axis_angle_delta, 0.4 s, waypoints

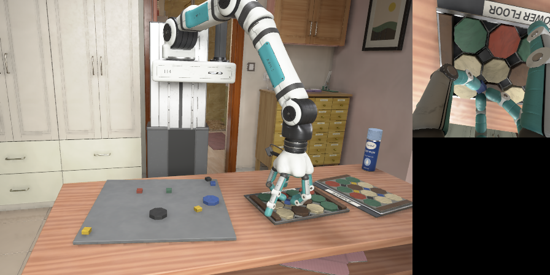R 614 287 33, 0 0 -100, 53 85 0, 15, tips 0 -16 133, 102 -33 138, 9 12 132, -10 12 133, -103 -34 137. Base. Camera 1347 -52 412, -96 13 -26, 13 99 4

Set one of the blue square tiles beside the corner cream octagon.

position: 0.0 0.0 -0.5; rotation: -0.29 0.22 0.93 0.7; gripper: 1.1; thumb: 0.0 0.2 -0.1; index: 0.1 0.0 0.0; middle: -0.1 -0.1 -0.1; ring: 0.1 -0.2 -0.2; little: 0.0 0.0 0.0
base: 0.0 0.0 0.0
